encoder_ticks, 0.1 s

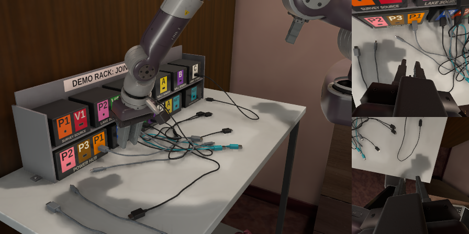R joints 32 -7 18 128 25 33 -73, 333 -298 293, 27 11 -96, 35 -94 -1, 29. L joints 26 57 1 88 33 23 -73, 549 375 109, 31 -9 -95, -29 -96 0, 23. Torso joints 844. Base. Camera 38 977 490, 48 -79 -38, -85 -52 1
2417,1973,2252,3502,2338,2428,1217,29,2346,2694,2055,3054,2429,2315,1218,23,844,0,0,2048

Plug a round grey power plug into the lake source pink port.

2418,1972,2252,3503,2337,2427,1216,29,2348,2719,2059,3034,2428,2312,1215,23,845,0,0,2048
